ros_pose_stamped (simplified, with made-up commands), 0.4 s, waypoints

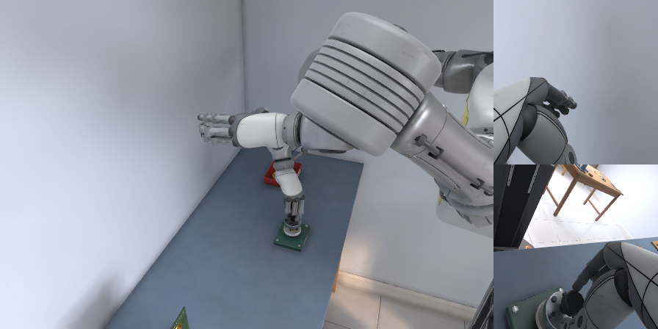R 519 -16 111, 0 1 -100, -75 66 0, 25, tips 14 22 134, 17 79 136, 7 47 80, -11 43 71. L 550 254 570, 85 -47 -25, -49 -87 -4, 104, tips 9 10 133, 25 -112 135, 7 -113 135, -11 -113 131. Base. Camera 117 831 936, 47 -68 -56, -84 -55 -3
right_pose: {position: {x: 0.5185, y: -0.0164, z: 0.1106}, orientation: {x: -0.410, y: 0.912, z: 0.002, w: 0.003}}
right_gripper: {position: 0.0249}
right_thumb: {thumb_x: 0.0139, thumb_y: 0.0221, thumb_z: 0.1342}
right_index: {index_x: 0.0167, index_y: 0.0791, index_z: 0.1356}
right_middle: {middle_x: 0.0067, middle_y: 0.0473, middle_z: 0.0796}
right_ring: {ring_x: -0.0107, ring_y: 0.0432, ring_z: 0.0711}
left_pose: {position: {x: 0.5503, y: 0.2536, z: 0.5705}, orientation: {x: 0.760, y: -0.211, z: 0.598, w: 0.140}}
left_gripper: {position: 0.1037}
left_thumb: {thumb_x: 0.0088, thumb_y: 0.0099, thumb_z: 0.1331}
left_index: {index_x: 0.0249, index_y: -0.1125, index_z: 0.1348}
left_middle: {middle_x: 0.0065, middle_y: -0.1126, middle_z: 0.1353}
left_ring: {ring_x: -0.0113, ring_y: -0.1133, ring_z: 0.1313}
base: {forward: 0.0000, left: 0.0000, turn_left: 0.000}

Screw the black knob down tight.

right_pose: {position: {x: 0.5192, y: -0.0145, z: 0.1117}, orientation: {x: -0.759, y: 0.651, z: 0.001, w: -0.001}}
right_gripper: {position: 0.0251}
right_thumb: {thumb_x: 0.0141, thumb_y: 0.0222, thumb_z: 0.1343}
right_index: {index_x: 0.0166, index_y: 0.0789, index_z: 0.1355}
right_middle: {middle_x: 0.0072, middle_y: 0.0475, middle_z: 0.0799}
right_ring: {ring_x: -0.0107, ring_y: 0.0432, ring_z: 0.0712}
left_pose: {position: {x: 0.5501, y: 0.2547, z: 0.5702}, orientation: {x: 0.761, y: -0.211, z: 0.598, w: 0.140}}
base: {forward: 0.0000, left: 0.0000, turn_left: 0.001}
